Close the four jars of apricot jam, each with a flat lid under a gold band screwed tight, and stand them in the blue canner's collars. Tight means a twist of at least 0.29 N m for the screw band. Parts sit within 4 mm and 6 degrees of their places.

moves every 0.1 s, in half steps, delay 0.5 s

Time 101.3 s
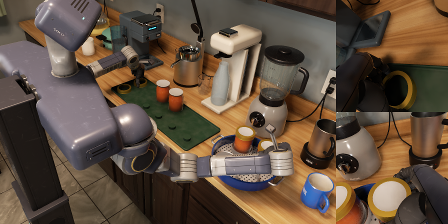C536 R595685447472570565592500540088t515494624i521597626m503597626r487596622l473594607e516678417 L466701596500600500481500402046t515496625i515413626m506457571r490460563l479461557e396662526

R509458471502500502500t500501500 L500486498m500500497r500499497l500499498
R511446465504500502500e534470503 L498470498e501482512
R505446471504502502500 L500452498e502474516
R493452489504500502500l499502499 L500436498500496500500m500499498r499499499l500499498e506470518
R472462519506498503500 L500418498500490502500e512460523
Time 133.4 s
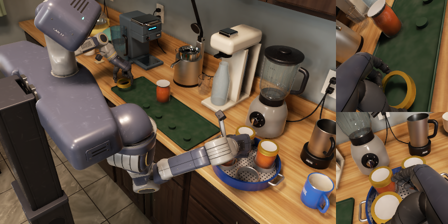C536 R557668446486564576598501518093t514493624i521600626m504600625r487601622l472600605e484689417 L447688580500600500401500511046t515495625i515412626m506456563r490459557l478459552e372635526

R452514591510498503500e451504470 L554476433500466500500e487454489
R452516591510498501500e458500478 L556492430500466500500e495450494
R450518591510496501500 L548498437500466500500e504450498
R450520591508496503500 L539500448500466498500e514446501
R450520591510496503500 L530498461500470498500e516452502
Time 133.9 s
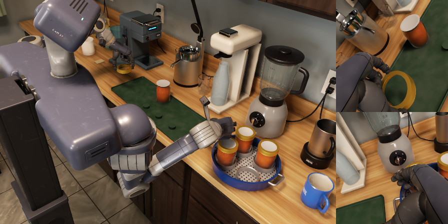C536 R543668470480557580597501523093t514493624i521600626m504600625r487601622l472600605e471692412 L451668574500600500402500479046t515495625i515412626m506455563r490458556l478458551e365622523

R452520587510496503500 L521498472500472498500e518466504
R459518574508496501500 L510500483500456500500e517488508
R464516564508496501500 L503500492498436500500e520514518
R466516561508496501500 L500498498500426500500e533542531
R460522570508496503500 L500496500500410500500e556546543
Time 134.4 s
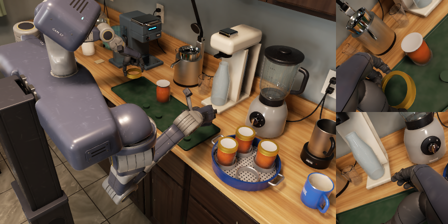C536 R529673497476549584596501527093t514493624i521600626m504600625r487601622l472600605e462691409 L464667559500600500413500450046t515495625i515412626m506455563r490458556l478458551e367607522

R454528583510494503500 L500498498500396500500
R452528587510494503500 L502498498500390500500e605488544
R456528583511494505500 L502498498500390500500
R459526574510494503500 L500498496500390502500e611492528
R466524561508494503500 L498500496498390502500e610486516
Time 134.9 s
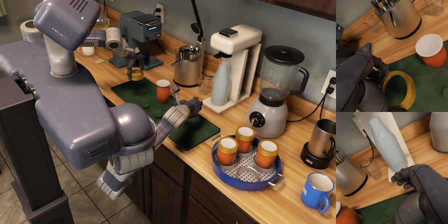C536 R518679517471542586595501531093t514493624i521600626m504600625r487601622l472600605e457688412 L465668557500600500459500409046t515495625i515412626m506455563r490458556l478458551e375612528

R472518547506496503500 L498498496498390502500e597484507
R481512532506498501500 L497498494498396502500e586480500
R489506515 L499496494498436502500
L500496496500478502500e520494498
hold
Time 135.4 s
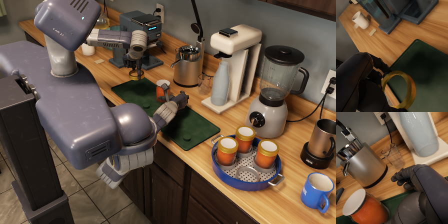C536 R505686540464533587593501538093t514493624i521600626m504600625r487601622l472600605e457684420 L465668558501600500557500418046t515495625i515412626m506455563r490458556l478458551e403610537

hold
hold
hold
R502498498 L502500498
R502498498500498500500
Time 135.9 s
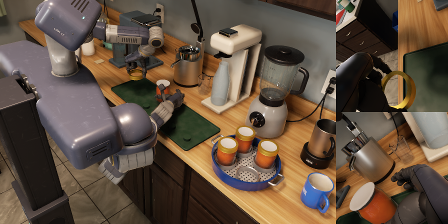C536 R503688545463531588592500539093t514493624i521600626m504600625r487601622l472600605e458683422 L465668557500600501590500456046t515495625i515412626m506455563r490458556l478458551e414606537

hold
hold
hold
R495502507
R490506519500502500500
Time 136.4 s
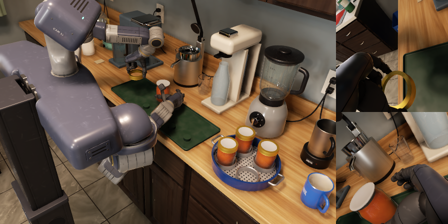C536 R503688545463531588592500539093t514493624i521600626m504600625r487601622l472600605e458683422 L465668557500600500590500456046t515495625i515412626m506455563r490458556l478458551e414607537

R487508531
R483512538
R483512538
R485510532
R490506523
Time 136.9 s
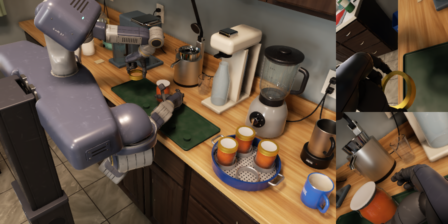C536 R502689547463531588592501539093t514493624i521600626m504600625r487601622l472600605e458682424 L465668557500600500590500456046t515495625i515412626m506455563r490458556l478458551e414607537

R491504515
hold
hold
hold
hold
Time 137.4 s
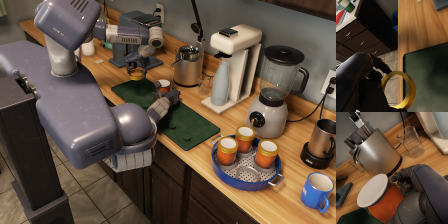C536 R498692557463531588592501539093t514493624i521600626m504600625r487601622l472600605e459677431 L465668557500600500590500456046t515495625i515412626m506455563r490458556l478458551e414607537

R500498498t501504500i500496500m500496500r500497500l501497502
Rt501512500i500488500m500488500r500489500l501490504
Rm500488500
Rt500511500i500490500m500488500r500489500l500493503
Rt499503500i500501500m500499500l500495501
Rt500509500i500497500m500499500r500495500l500495501
Rt501525498i499489499m500495499r500498500l500497500
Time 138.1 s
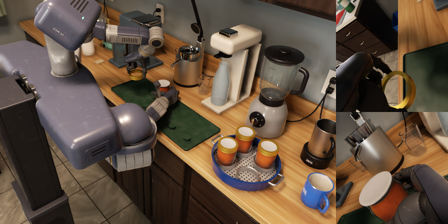C536 R497693558463531588592501538083t515498625i521595626m504596625r487597622l472596606e459676432 L465668557500600500590500456046t515495625i515412626m506455563r490458556l478458551e414607537

Rt502540493i499480498m501490498r501495500
R500498496t502540493i499481499m501490499
Rt503541491i500477497m501486498l500497500
Rl500496500
Rm500485498
Ri499477497
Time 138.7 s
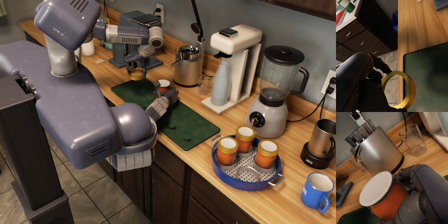C536 R497693558463531588592500539065t515507624i521586625m504588625r487588622l473586609e459676432 L465668557500600500590500456046t515495625i515412626m506455563r490458556l478458551e414607537

R500490496
R500482496t502537492i499479498m500487498l500497500 L502498496
R499470488502498500500t501535493i499480498 L507498489
R498464476t501533494i500481498m501488498 L512498479
R492474459500496500500t501532495i500482499m501488499l501500500 L519496468e522490496
R491488445500496500500t501531495m501489499r500495499 L528496457e531484493
R489496431502496500500i500483499 L537498448e541488492
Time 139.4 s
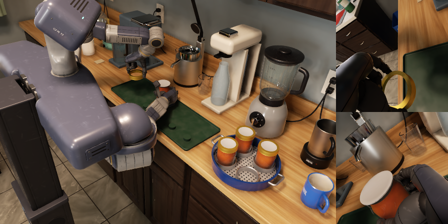C536 R497692558463531587592501539063t516509625i521586625m504587625r487588622l472583609e458675432 L465668557500600500590500456046t515495625i515412626m506455563r490458556l478458551e414607537

R489496423502496500500t501530495 L545498440e551482487
R489496423500496500500 L552498431e562470478
R487496425500496500500t502532495i500482498r501494500l500498501 L555498426e568466472
R488496433502496500500 L554496429498500498500e565468468
R489496443502496500500 L548496435e561472466
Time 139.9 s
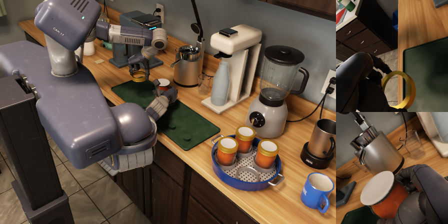C536 R496687549461531587591500541064t515508624i521586626m504587625r487588622l473583609e455682422 L471668550500600501590500456046t515495625i515412626m506455563r490458556l478458551e421604535

R492502455r500494500l501500500 L539498446e551478469
R495506466500498500500 L532498455e542492476
R496510480 L523498466e531502485
R497510492 L516498476
R498506496 L507500487
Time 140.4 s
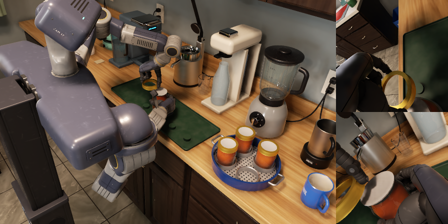C536 R493687529458531586590500544063t515508624i521586625m504587625r487588622l472583609e455691404 L486667532500600500590500456046t515495625i515412626m506455563r490458556l478458551e439595528

L501500494
hold
hold
L497510494
L495522494502500502500
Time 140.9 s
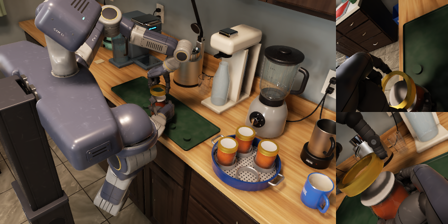C536 R492689523457530585589500545064t515508624i521586625m504587625r487588622l473583609e457693399 L493667523500600500590500456046t515495625i515412626m506455563r490458556l478458551e446595524

L494528497
L498528496
L498522496
L498514496
hold
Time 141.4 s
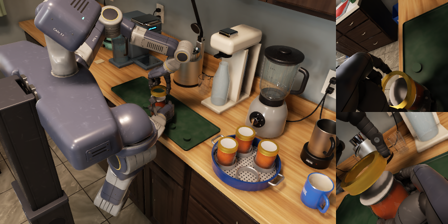C536 R492690523457531585589500545064t516508624i522586625m504587625r487588622l473583609e457693399 L493669523500600500590500456046t515495625i515412626m506455563r490458556l478458551e446596524

L500500496500508500500
L502500496500546500500e492480497
L502500498500588500500
Rm500489498l499500500 L500502496500606500500e454488518
L498502496498608500500e435516536
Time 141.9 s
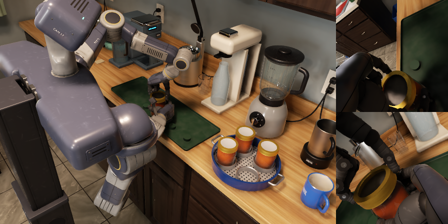C536 R492690523457531585589500545064t516508624i522586625m504587625r487588622l473583609e457693399 L492675522499600501590501456046t515494625i515412626m506455563r490458556l478458551e447599525

L500502498498610500500e416540548
L500502498500610500500e400556550
L500502496500608498500e383556541
L500502496498608498500e372562528
Rl500498500 L500502496500606500500
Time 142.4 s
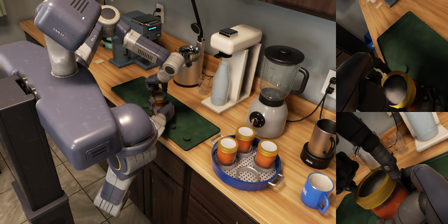C536 R492690523457531585589500545064t516508624i522586625m504587625r487588622l473583609e457693399 L492676522499600501544501410046t515494625i515412626m506455563r490458556l478458551e437596529

L500502496500602498500
L500502496498590500500
L500500496498578500500
L500500496498572498500e455510490
L500502498498570498500
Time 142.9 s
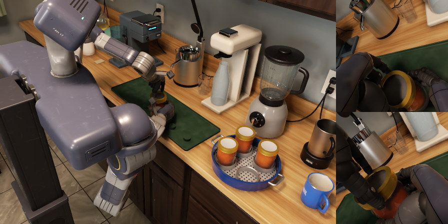C536 R492690523457531585589500545063t516508624i522586625m504587625r487588622l473584609e457693399 L492676522499600500444500417046t515494625i514412626m506455563r490458556l478458551e407610537

L500500498500570500500
L500500498500570500500e500544504
L500500498500576500500e513552509
Rt499532495i499483499l501498500 L500500496500582500500
L500500496500588500500e553546511
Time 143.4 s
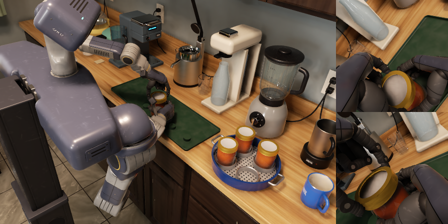C536 R492690523457531585589499545063t516508624i522586625m504586625r487587622l472583609e457694399 L492676522499600500402499482046t515494625i514412626m506455563r490458556l478458551e390614535

L500502496500600500500
L500500496500608500500e597514511
L500500496500610502500
Rt500534494 L500500496500600502500e604492498
L500500496500560500500
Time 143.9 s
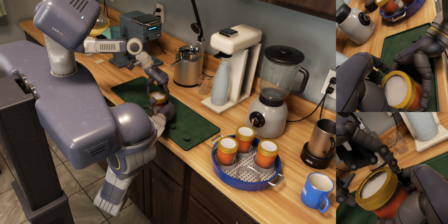C536 R492690523457531585589499545063t516508624i521586625m504586625r487587622l473583609e458693398 L492676522500600500414499551046t515494625i515412626m506455563r490458556l478458551e396627537

hold
hold
hold
Lt500486500i501513500r500499500
L502500496502500502500t500496500i500504500r500499500
